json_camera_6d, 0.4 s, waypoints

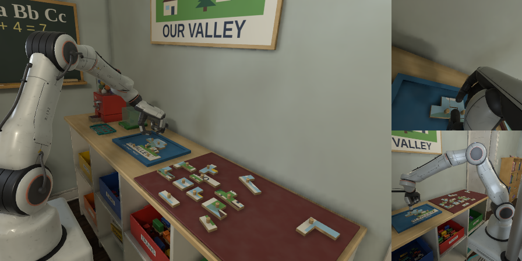R -209 26 1188, -2 94 34, 96 -8 28, 8, tips 24 45 154, 25 87 156, 9 61 99, -15 58 86, -31 57 78. Base. Camera 479, 5 -94 -33
{"arm": {"position": [-0.209, 0.026, 1.188], "rotation": [-0.291, -0.329, 0.898, 0.956, -0.079, 0.281], "gripper": 0.008, "thumb": [0.024, 0.045, 0.154], "index": [0.025, 0.087, 0.156], "middle": [0.009, 0.061, 0.099], "ring": [-0.015, 0.058, 0.086], "little": [-0.031, 0.057, 0.078]}, "base": [0.000, 0.000, 0.000]}

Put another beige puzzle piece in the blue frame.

{"arm": {"position": [-0.103, 0.053, 1.101], "rotation": [-0.675, -0.279, 0.683, 0.736, -0.201, 0.646], "gripper": 0.007, "thumb": [0.024, 0.045, 0.154], "index": [0.025, 0.087, 0.156], "middle": [0.009, 0.062, 0.105], "ring": [-0.015, 0.057, 0.093], "little": [-0.030, 0.056, 0.084]}, "base": [0.000, 0.000, 0.000]}
